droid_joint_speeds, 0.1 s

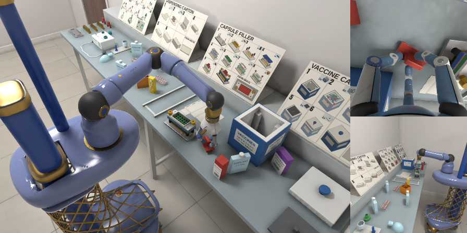R joints -19 79 -78 104 83 77 -156, 460 -235 52, 1 1 -100, 31 95 1, 30, tips 0 -23 146, 19 11 146, -20 11 146. Torso joints 561. Base. Camera -102 -710 906, 44 57 -69, 79 -61 0

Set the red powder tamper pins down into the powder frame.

[0.00, 0.00, 0.00, 0.00, 0.00, 0.00, 0.00, 0.79, 0.000, 0.000, 0.000, 0.000, 0.000, 0.000, 0.000, 0.000, 0.000, 0.000, 0.000, 0.000, 0.00]
